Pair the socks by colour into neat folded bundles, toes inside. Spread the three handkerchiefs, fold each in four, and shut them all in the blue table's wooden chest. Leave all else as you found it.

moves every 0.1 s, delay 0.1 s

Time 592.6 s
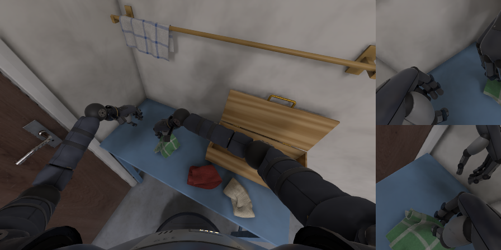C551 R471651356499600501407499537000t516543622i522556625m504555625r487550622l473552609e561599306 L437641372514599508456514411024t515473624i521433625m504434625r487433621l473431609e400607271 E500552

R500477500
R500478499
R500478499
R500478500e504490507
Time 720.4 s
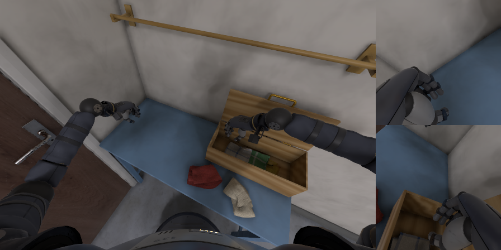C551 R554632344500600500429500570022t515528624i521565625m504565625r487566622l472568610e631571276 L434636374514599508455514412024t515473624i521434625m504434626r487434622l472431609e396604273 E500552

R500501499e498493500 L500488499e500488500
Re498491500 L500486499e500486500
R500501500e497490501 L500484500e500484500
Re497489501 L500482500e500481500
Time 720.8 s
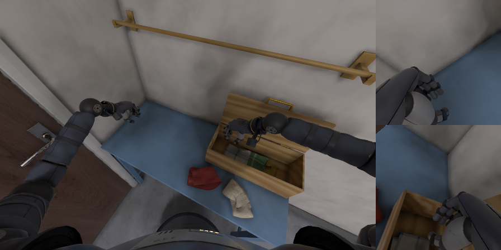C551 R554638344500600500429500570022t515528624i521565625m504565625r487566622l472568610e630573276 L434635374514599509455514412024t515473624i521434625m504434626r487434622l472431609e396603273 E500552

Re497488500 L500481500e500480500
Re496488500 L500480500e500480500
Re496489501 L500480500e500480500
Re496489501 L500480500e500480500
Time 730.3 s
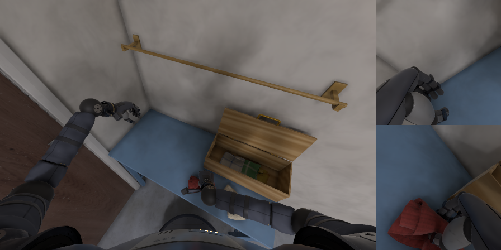C551 R522701313500600501503499600015t515532624i521562626m504561625r487558622l472559609e592621260 L434636374514599508455514412024t515473624i521434625m504434626r487434622l472431609e397604273 E500552

Ri499491497
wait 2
R501502499
Rr500497500l500499500
Rt501513496
hold
Rt501512496
Rr501498499
R500500500t501513496
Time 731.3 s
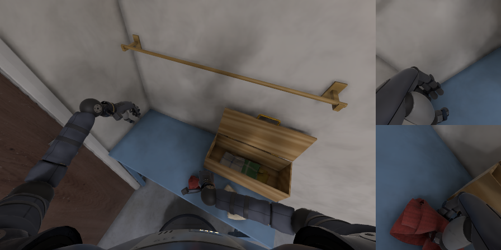C551 R522701313500600501503499600013t515532624i521562626m504561625r487557622l472557609e592621260 L434636374514599508455514412024t515473624i521434625m504434626r487434622l472431609e397604273 E500552

Ri500491497
hold
R500500500
R500498500
R500497500
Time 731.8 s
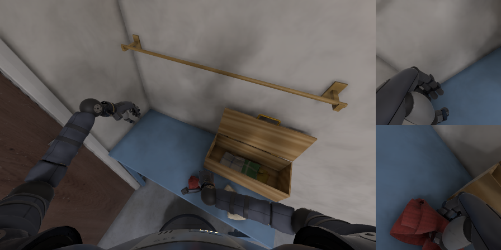C551 R522700313500600500503500600013t515533624i521561625m504561625r487557622l472557609e592621260 L434636373514599508455514412024t515473624i521434625m504434626r487434622l472431609e396604273 E500552

R500495500
R500493500
R501491500
R500489500
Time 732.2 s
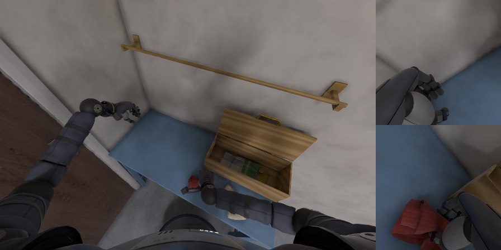C551 R522698312500600500503500600013t515533624i521561625m504561625r487557622l472557609e593621260 L434636373514599508455514412024t515473624i521434625m504434626r487434622l472431609e397604273 E500552

R500487500
R500485500
R500484500
R500484500
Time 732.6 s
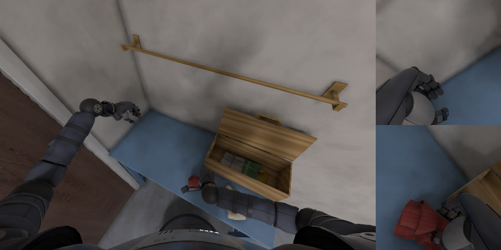C551 R522692312500600500503500600013t515533624i521561625m504561625r487557622l472557609e595620260 L434636373514599508455514412024t515473624i521434625m504434626r487434622l472431609e396604273 E500552

R500485501
hold
R500498500
hold
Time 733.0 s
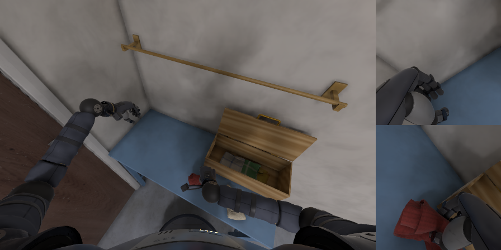C551 R522687313500600500503500600013t515533624i521561625m504561625r487557622l472557609e596619260 L434636373514599508455514412024t515473624i521434625m504434626r487434622l472431609e396604273 E500552

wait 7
R500494500e502498504
R500487500499500500500e504496506
R501481500498501500500
R502477500498501500500
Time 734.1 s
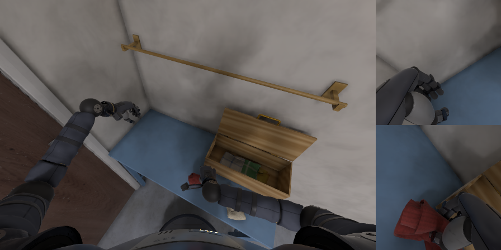C551 R522683313500600499503501600013t515533624i521561625m504561625r487557622l472557609e597618262 L434636373514599508455514412024t515473624i521434625m504434626r487434622l472431609e397604273 E500552

R503475500498501500500
R503476500498502500500
R504477501498502500500
R505478502498502501500
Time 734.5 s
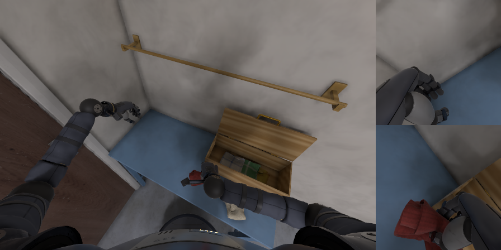C551 R524672312500600496505504600013t515533624i521561625m504561625r487557622l472557609e599617263 L434636373514599508455514412024t515473624i521434625m504434626r487434622l472431609e396604273 E500552

R506479503498502501500e506494507
R508478505498503500500e506494509
R511478508498504500500
R513479510498505500500
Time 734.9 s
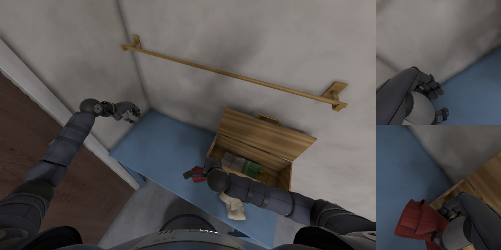C551 R527662314499600493510507599013t515533624i521561625m504561625r487557622l472557609e602614266 L434636373514599508455514412024t515473624i521434625m504434626r487434622l472431609e396604273 E500552

R515481511499506500500
R516484513499506500500
R517490514499506500500
R517495513500505499500
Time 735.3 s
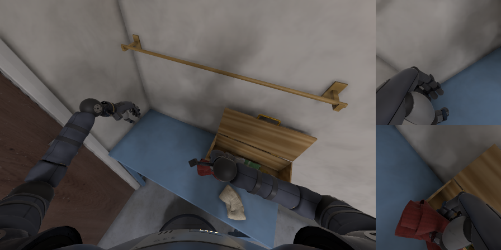C551 R534655320498600492518509598013t515533624i521561625m504561625r487557622l472557609e605611268 L434636374514599508455514412024t515473624i521434625m504434626r487434622l472431609e397604273 E500552

R517498513500505499500
R518499515501506500500
R519500516501506500500e508493502
R520500516502506499500e508492502
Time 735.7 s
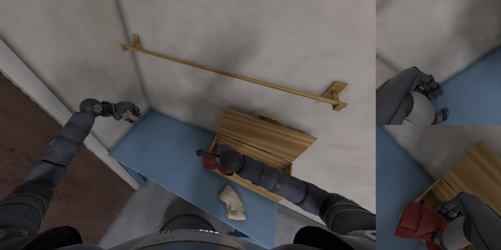C551 R541654326498600492526508596013t514533624i521561625m504561625r487557622l472557609e608609268 L434636373514599508455514412024t515473624i521434625m504434626r487434622l472431609e397604273 E500552

R520500517502506499500e507494501
R519500516502506500500e506495501
R518500515502506499500
R516500515502505499500
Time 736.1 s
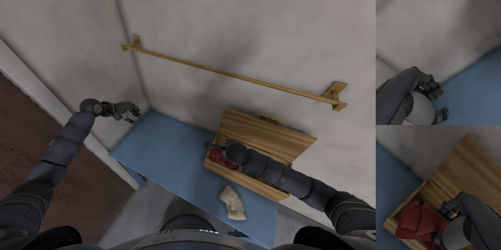C551 R550654334498600495535505593013t514533624i521561625m504561625r487557622l472557609e611606269 L434636373514599508455514412024t515473624i521434625m504434626r487434622l472431609e396604273 E500552

R515503515502504499500
R514506514502504499500
R513512514503504499500
R512517513503503499500
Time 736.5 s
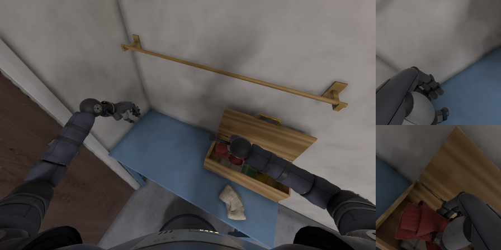C551 R557656340499600498541502591013t514533624i521561625m504561625r487557622l472557609e611606269 L434636373514599508455514412024t515473624i521434625m504434626r487434622l472431609e396604273 E500552

R510521511502503499500
R508523510502502499500
R506523507t503513496
R503523503501501500500
